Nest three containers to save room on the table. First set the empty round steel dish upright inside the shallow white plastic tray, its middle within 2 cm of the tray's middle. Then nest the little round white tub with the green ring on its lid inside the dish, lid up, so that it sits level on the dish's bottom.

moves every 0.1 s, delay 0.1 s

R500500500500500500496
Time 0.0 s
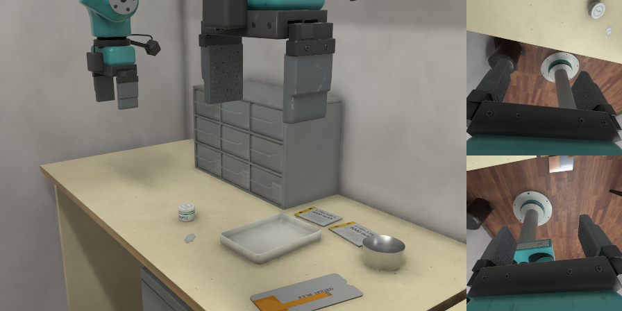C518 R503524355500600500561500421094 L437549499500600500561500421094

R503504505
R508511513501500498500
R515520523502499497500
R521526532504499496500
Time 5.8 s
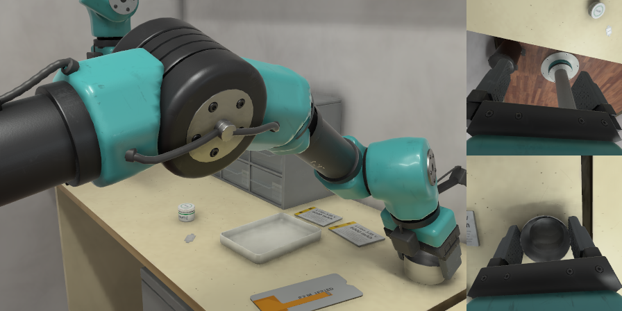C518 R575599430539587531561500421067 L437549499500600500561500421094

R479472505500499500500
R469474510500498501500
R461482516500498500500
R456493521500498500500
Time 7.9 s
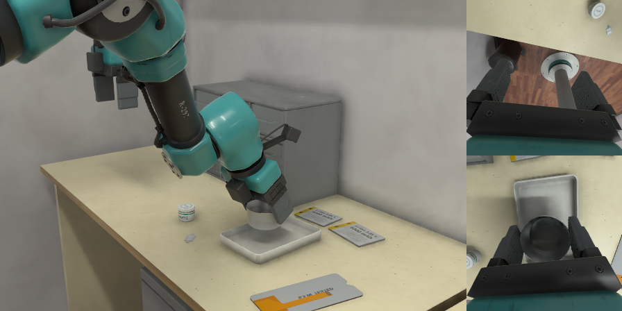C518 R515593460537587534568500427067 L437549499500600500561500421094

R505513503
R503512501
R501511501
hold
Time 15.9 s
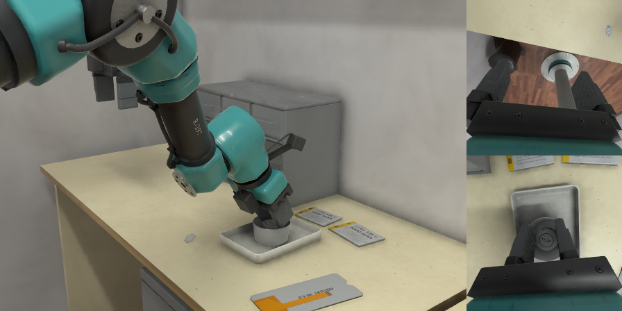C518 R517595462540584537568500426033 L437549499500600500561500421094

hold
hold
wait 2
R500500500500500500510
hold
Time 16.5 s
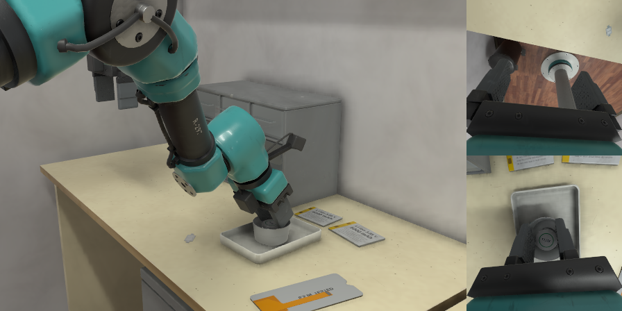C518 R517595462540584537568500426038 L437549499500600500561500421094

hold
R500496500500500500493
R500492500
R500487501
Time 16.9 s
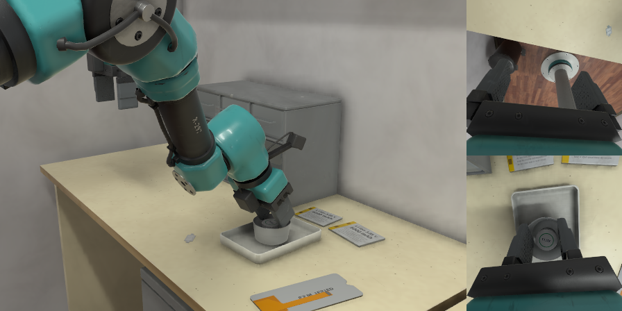C518 R517593462540584537568500426033 L437549499500600500561500421094

R499484499500500500540
R495478492500500500540
R492475483500500500540
R491477472500500500532
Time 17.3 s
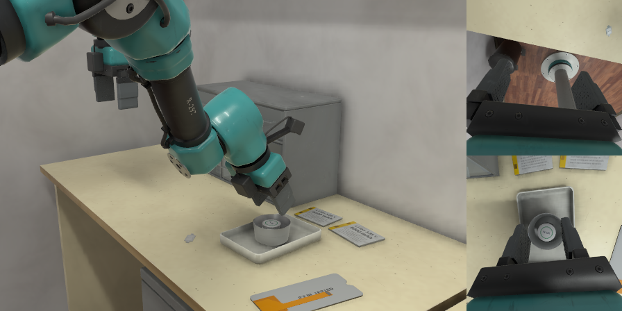C518 R515585458540584537568500426057 L437549499500600500561500421094

R491482463
R491486460
R492489464
R494493474
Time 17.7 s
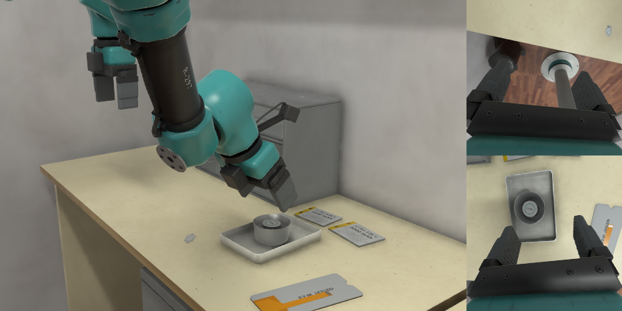C518 R511578443540584537568500426080 L437549499500600500561500421094

R496495482
R498498491
hold
hold
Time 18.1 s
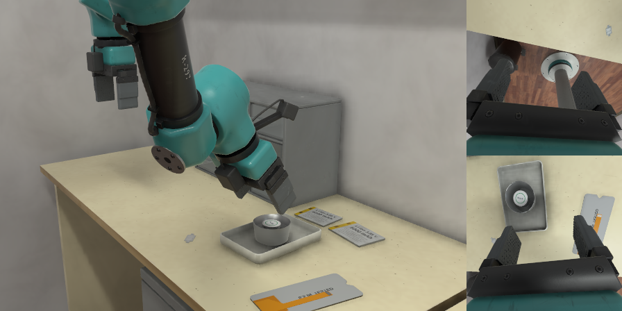C518 R510576438540584537568500426080 L437549499500600500561500421094

hold
hold
hold
hold
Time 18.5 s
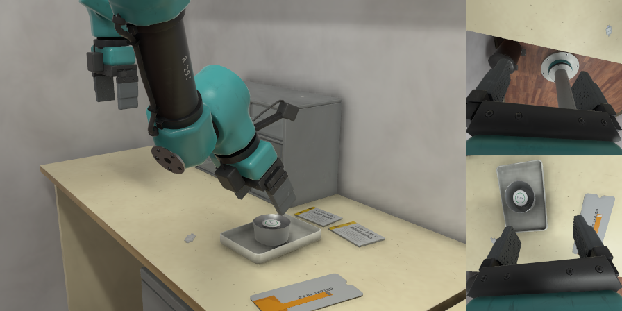C518 R510576438540584537568500426080 L437549499500600500561500421094

hold
hold
hold
hold
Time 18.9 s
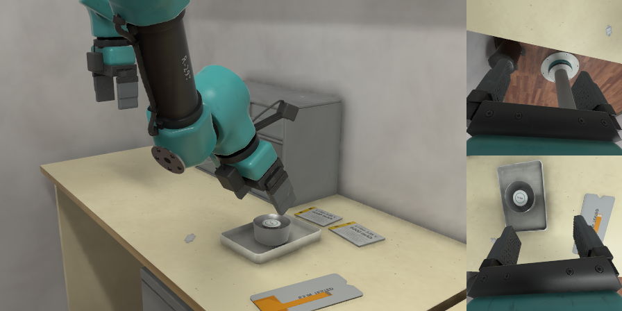C518 R510576438540584537568500426080 L437549499500600500561500421094

done
